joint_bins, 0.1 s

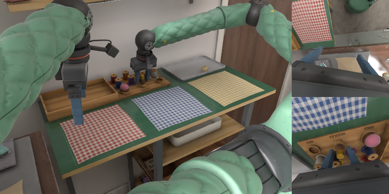R joints 109 19 -103 100 -89 78 -98, 769 94 51, 26 -1 -97, 2 100 0, 40. L joints 36 121 -6 135 126 -95 105, 378 470 253, 3 7 -100, -94 34 0, 110. Torso joints 515. Base. Camera -142 564 574, 75 -40 -52, -49 -87 -4

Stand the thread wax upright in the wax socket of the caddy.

129 128 129 128 129 129 128 94 128 128 128 128 128 128 128 255 128 128 128 128
